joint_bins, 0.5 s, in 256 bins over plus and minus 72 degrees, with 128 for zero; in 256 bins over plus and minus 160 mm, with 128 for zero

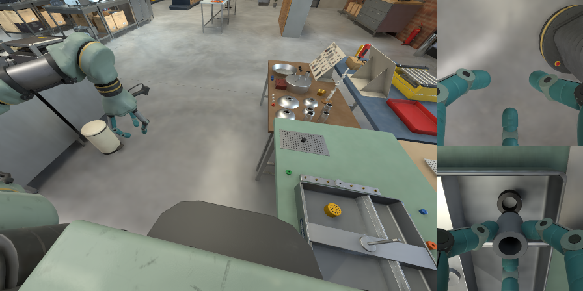R joints 76 121 -103 114 -115 75 3, 125 -605 132, 0 0 -100, -86 51 0, 25, tips 0 -21 145, 18 10 146, -17 10 146. L joints 106 71 -97 113 -121 118 -86, 409 384 290, 0 0 -100, 0 -100 0, 46, tips 0 31 147, 27 -16 147, -27 -15 147. Torso joints 481. Base. Camera 97 15 662, 62 13 -78, 20 -98 0

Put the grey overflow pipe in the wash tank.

130 125 120 125 127 122 131 19 128 128 128 128 128 128 128 128 128 128 128 128 128 128 128 128 81 128 128 128 128 128 128 128 128 128 128 128 128 128
